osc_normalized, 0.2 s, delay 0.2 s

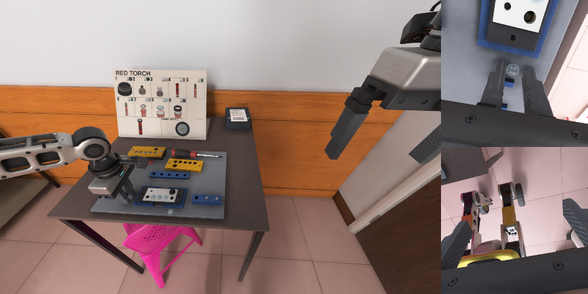R 301 -205 313, 0 0 -100, 0 -100 0, 110. L 374 306 31, 0 0 -100, -100 -1 0, 21. Base. Camera 124 5 462, 75 5 -66, 6 -100 0

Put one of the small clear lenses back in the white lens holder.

[0.000, 0.000, 0.000, 0.000, 0.000, 0.000, -1.00, 0.003, 0.002, 0.000, 0.000, 0.000, 0.000, 0.85, 0.000, 0.000, 0.000]
